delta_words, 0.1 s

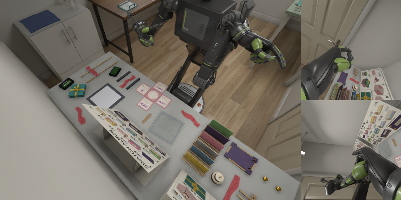R 12 446 677, 74 -45 -50, -41 28 -87, 72, tips 15 -12 123, 15 106 124, 6 44 75, -10 40 66, -22 39 59. L 384 391 392, -15 37 -92, -99 0 17, 0, tips 33 -78 95, 29 -110 122, 5 -40 64, -10 -37 58, -22 -38 54. Base. Camera 838, -2 84 55, 100 3 0

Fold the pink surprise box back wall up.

R left 11 up 18 near 10 ccw 9 tipright 22 close 1t500500500i500500500m500499500r500500500l500500500 L right 0t500500501i500500500m500500500r500500500l500500501 B500500500
